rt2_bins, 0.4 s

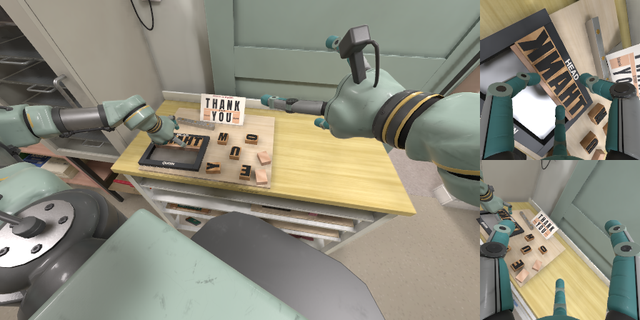R 413 81 379, 60 74 -29, 78 -63 0, 142, tips 0 -82 147, 71 41 147, -71 41 147. L 402 517 70, 48 20 -86, 79 32 52, 69, tips 0 42 146, 37 -21 146, -37 -21 146. Base. Camera 90 40 546, 55 32 -77, 50 -87 0

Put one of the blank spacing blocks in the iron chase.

0 128 128 128 128 128 128 0 128 128 128 128 128 128 128 128 128 130 114 142 127 130 108 131 128 128 128 128 128 128 128 128 128 128 128 128
